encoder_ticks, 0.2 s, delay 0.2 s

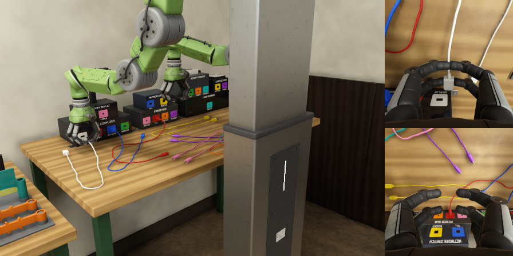R joints -15 -21 58 68 48 -131 -27, 444 -99 146, 0 0 -100, 0 100 0, 25, tips 18 -20 131, 18 20 131, -18 20 131, -18 -20 131. L joints 12 9 17 64 35 -109 -67, 512 289 37, 0 0 -100, 1 100 0, 0, tips 19 5 130, 18 -3 130, -18 -15 130, -18 15 130. Torso joints 842. Base. Camera -659 762 477, 72 -62 -31, -66 -75 -2
1876,1812,2702,2818,2595,552,1742,25,18,-20,131,18,20,131,-18,20,131,-18,-20,131,2183,2151,2242,2772,2444,812,1280,0,19,5,130,18,-3,130,-18,-15,130,-18,15,130,842,0,0,2048

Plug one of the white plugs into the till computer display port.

1876,1814,2701,2816,2595,553,1742,25,18,-20,131,18,21,131,-18,20,131,-18,-21,131,2147,2149,2238,2773,2421,848,1313,0,19,-20,106,18,33,89,-18,24,92,-18,-23,92,842,0,0,2048
